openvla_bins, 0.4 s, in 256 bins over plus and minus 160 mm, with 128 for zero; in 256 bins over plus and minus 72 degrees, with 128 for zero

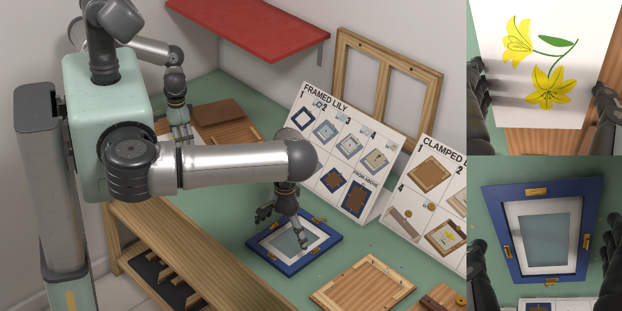R 140 214 1964, 1 80 60, -68 -44 59, 126, tips 0 -82 141, 23 79 143, 0 79 143, -23 80 143. L -184 -51 2350, 1 80 59, -37 -55 75, 124, tips 0 69 146, 23 -75 145, 0 -73 144, -23 -73 144. Base. Camera 1443, -1 -80 -61

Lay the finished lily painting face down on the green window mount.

128 127 128 129 127 128 255 128 128 128 128 128 128 128 128 128 128 128 128 128 126 127 128 128 128 222 128 138 125 128 128 128 128 126 128 128 125 128 128 128 128
